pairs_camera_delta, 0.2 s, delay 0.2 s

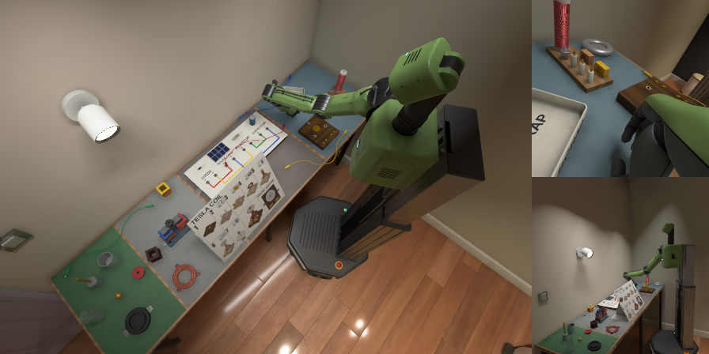R 129 -356 1504, 3 19 98, 96 26 -8, 13, tips 17 27 106, 17 67 107, 7 44 74, -10 40 66. Base. Camera 1238, 1 -44 -90

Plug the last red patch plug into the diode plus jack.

position x=-22 y=+37 z=-17 rotation rx=-7.9 ry=+5.2 rz=+1.1 grip=+1 thumb thumb_x=+0 thumb_y=+0 thumb_z=+0 index index_x=+0 index_y=+0 index_z=+0 middle middle_x=+0 middle_y=+0 middle_z=+0 ring ring_x=+0 ring_y=+0 ring_z=-1 | base forward=+0 left=+0 turn_left=+0.0
